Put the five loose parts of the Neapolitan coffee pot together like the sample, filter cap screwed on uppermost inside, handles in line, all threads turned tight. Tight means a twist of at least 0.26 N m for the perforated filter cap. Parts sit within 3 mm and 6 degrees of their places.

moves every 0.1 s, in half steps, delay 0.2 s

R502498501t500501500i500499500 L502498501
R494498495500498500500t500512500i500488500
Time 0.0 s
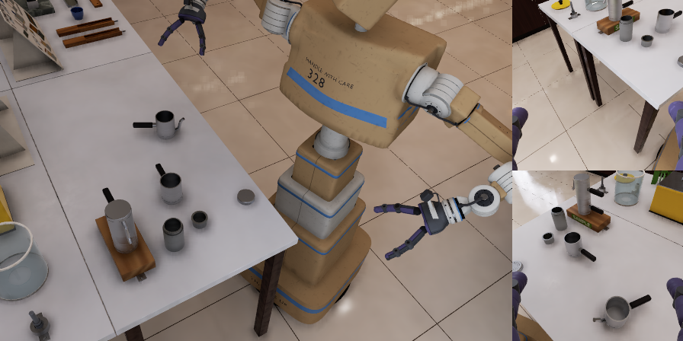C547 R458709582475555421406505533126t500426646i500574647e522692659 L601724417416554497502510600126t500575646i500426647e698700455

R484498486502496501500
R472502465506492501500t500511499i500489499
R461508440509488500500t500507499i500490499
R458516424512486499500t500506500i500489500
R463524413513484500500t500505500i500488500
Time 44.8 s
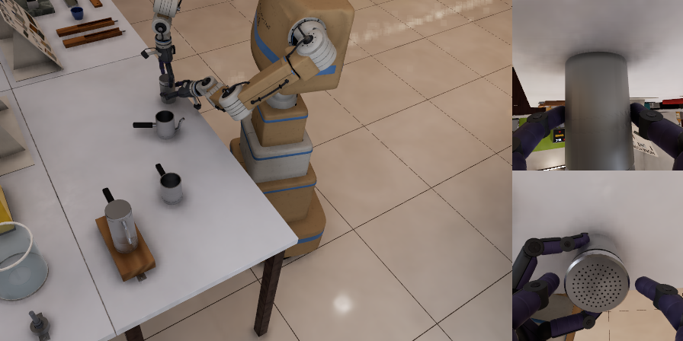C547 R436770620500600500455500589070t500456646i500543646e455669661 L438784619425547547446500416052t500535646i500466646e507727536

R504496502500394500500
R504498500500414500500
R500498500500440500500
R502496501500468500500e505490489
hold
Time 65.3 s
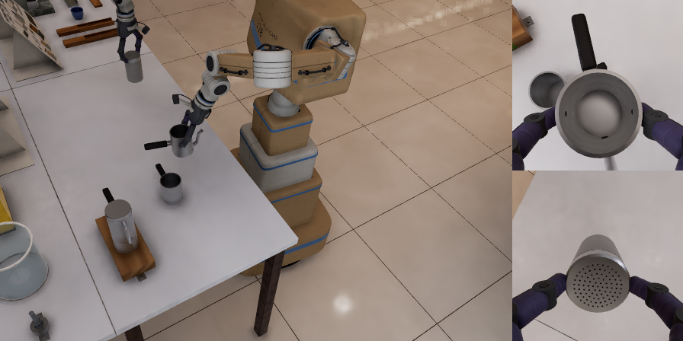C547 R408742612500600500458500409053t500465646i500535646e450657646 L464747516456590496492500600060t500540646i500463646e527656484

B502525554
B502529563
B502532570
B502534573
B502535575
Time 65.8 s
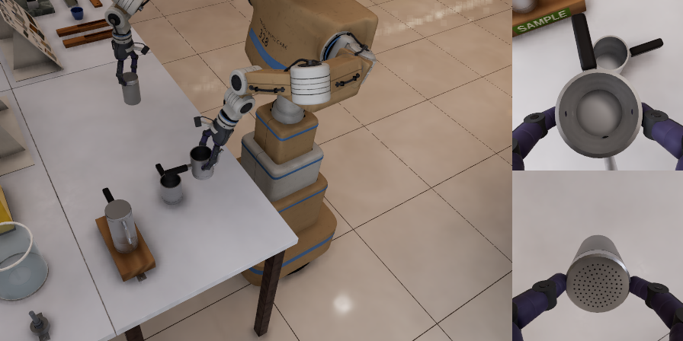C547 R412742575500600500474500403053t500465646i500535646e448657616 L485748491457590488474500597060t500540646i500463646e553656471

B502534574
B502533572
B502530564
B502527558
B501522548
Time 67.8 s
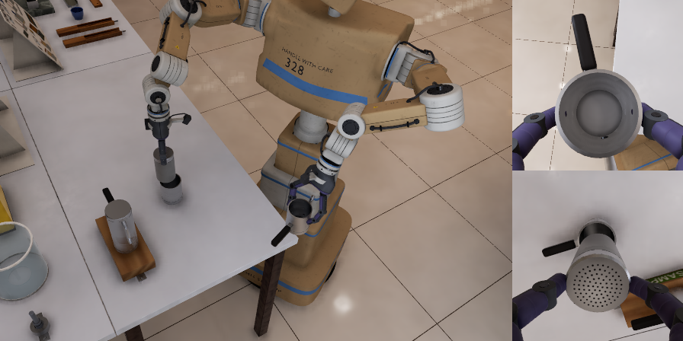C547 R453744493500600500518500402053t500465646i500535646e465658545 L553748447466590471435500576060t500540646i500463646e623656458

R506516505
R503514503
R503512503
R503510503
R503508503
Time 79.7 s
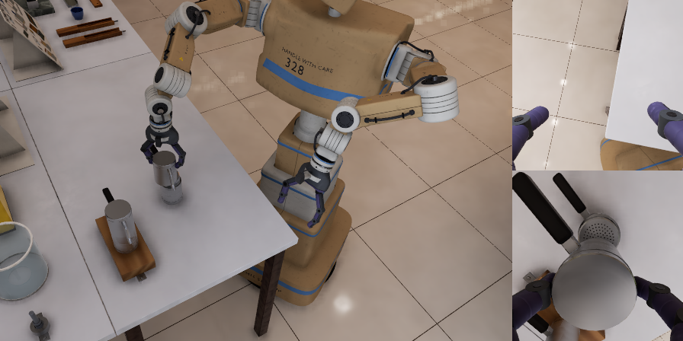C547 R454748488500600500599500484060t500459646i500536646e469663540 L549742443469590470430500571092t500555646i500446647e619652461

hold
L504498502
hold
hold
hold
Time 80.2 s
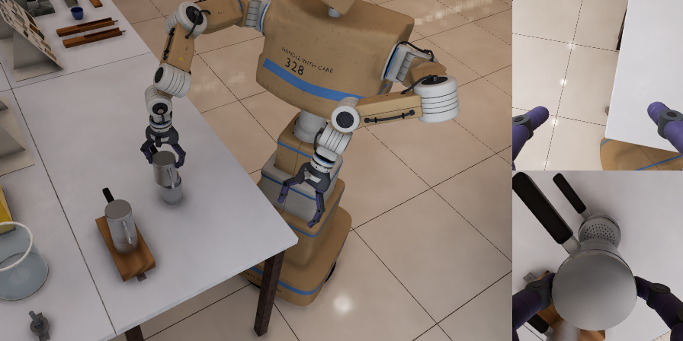C547 R454748488500600500599500484060t500459646i500536646e469663540 L549742443469590470429500571092t500555646i500446647e619652461

R506498511502500501500
R508500517504498500500
R511502525507498499500
R511506529509498500500
R509506524506498501500
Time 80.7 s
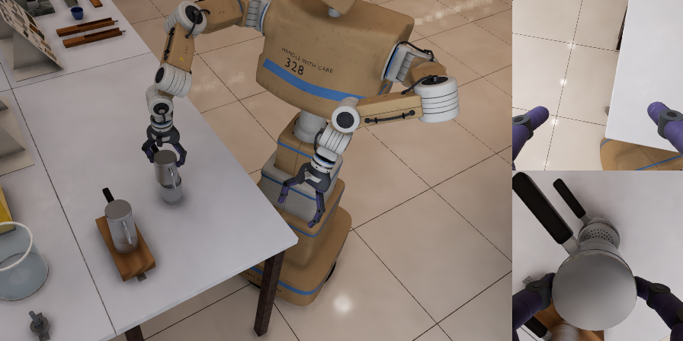C547 R455749490500600502599500485060t500459646i500536646e468662540 L549742443469590470429500571092t500555646i500446647e619652461

R506508516504498500500
R503512508
R503516503
R503522503
R503524503
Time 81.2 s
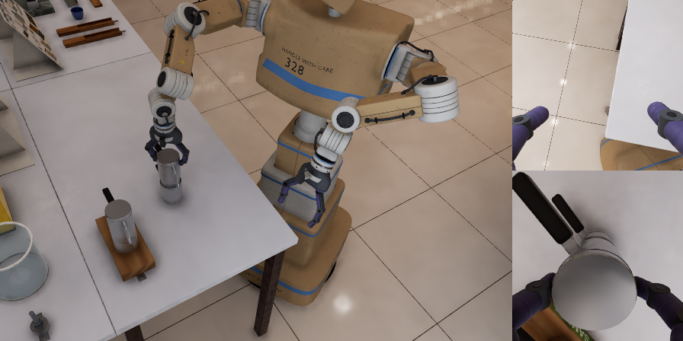C547 R456752494500600507599501486060t500459646i500536646e467663541 L549742443469590470429500571092t500555646i500446647e619652461

R503522503
R503518503
hold
R501500503
hold
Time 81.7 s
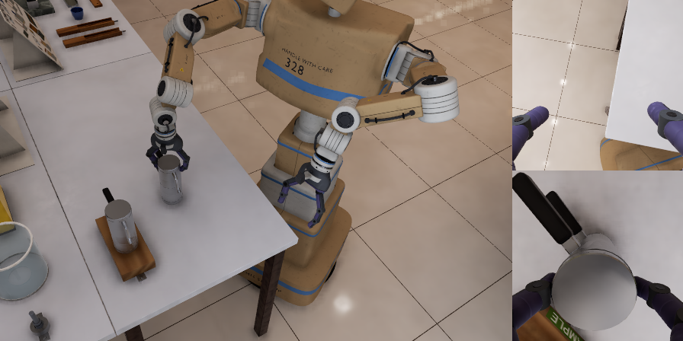C547 R456759494500600507599501486060t500459646i500536646e467668540 L549742443469590470429500571092t500555646i500446647e619652461

hold
Rt500518497i500473493
R503496503t500506500i500491499
Rt500499500i500501500
Rt500497500i500503500
R500492504t500495500i500505500
R502488505t500485500i500518500
R503480503t500488500
R503472503499500502500t500494500i500512500
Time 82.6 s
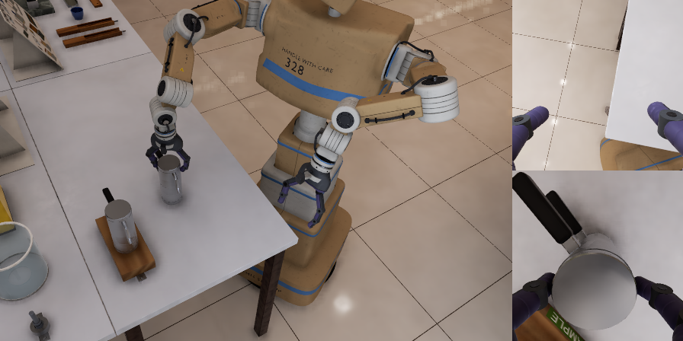C547 R456758494500600507599501486067t500455646i500539646e467668540 L549742443469590470429500571092t500555646i500446647e619652461

R505456509494500504500i500504500
R505444513486500507500
R506446516476500513500
R510456518468500518500i500499500
R511460518463500518500
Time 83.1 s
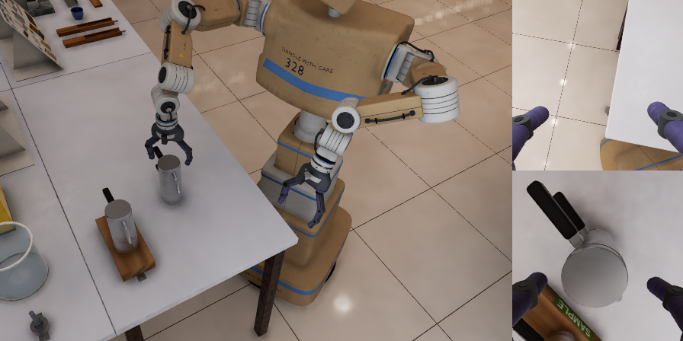C547 R457749494497600501599503486093t500445646i500555647e463660546 L550742443469590470429500571092t500555646i500446647e619652461

R511466518468500516500e470480557
R510472516480500511500
R508478510489500504500
R506486507
hold
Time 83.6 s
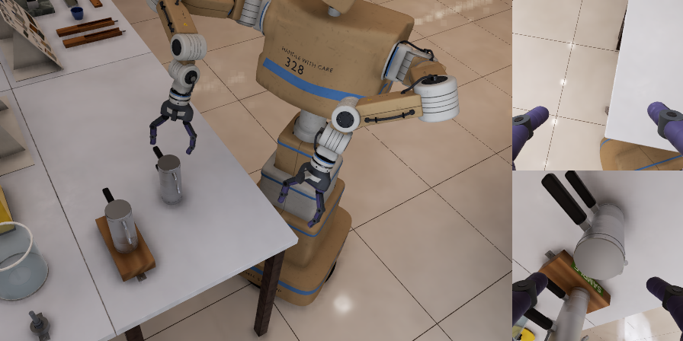C547 R458739498482595473598514484092t500445646i500554647e452653563 L549742443469590470429500571092t500555646i500446647e619652461

hold
hold
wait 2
R503498499
hold
hold
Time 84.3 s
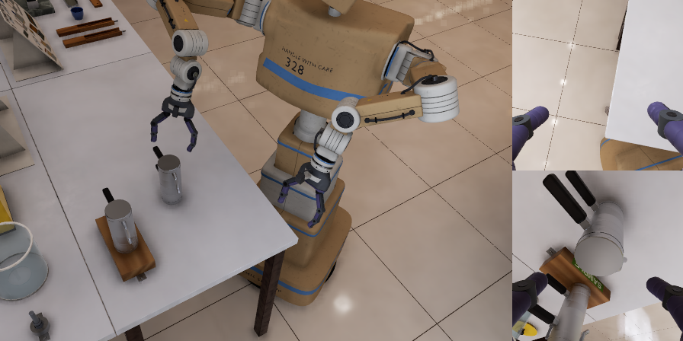C547 R459738498482594472598514483092t500445646i500554647e452653564 L549742443469590470429500571092t500555646i500446647e619652461

hold
hold
hold
hold
hold
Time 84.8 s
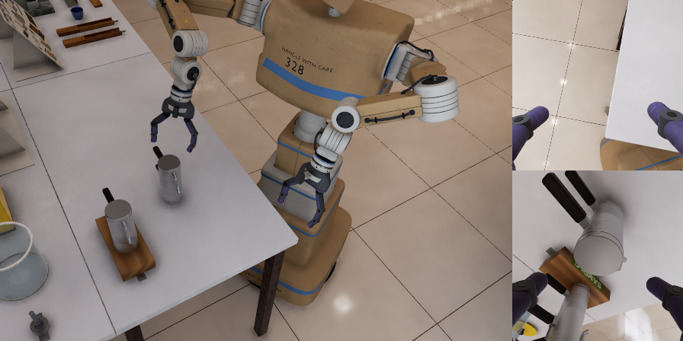C547 R459738498482594472598514483092t500445646i500554647e452653564 L549742443469590470429500571092t500555646i500446647e619652461

hold
hold
hold
hold
hold
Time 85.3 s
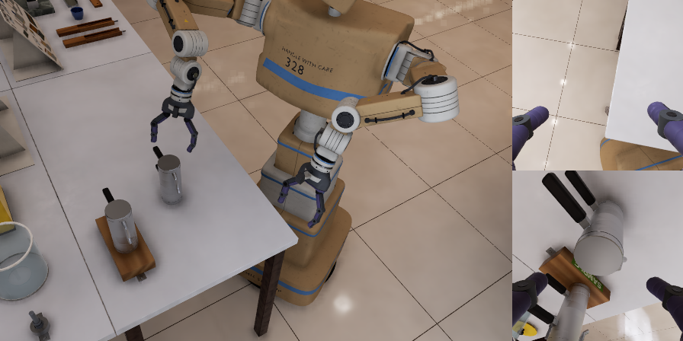C547 R459738498482594472598514483092t500445646i500554647e452653564 L549742443469590470429500571092t500555646i500446647e619652461

done
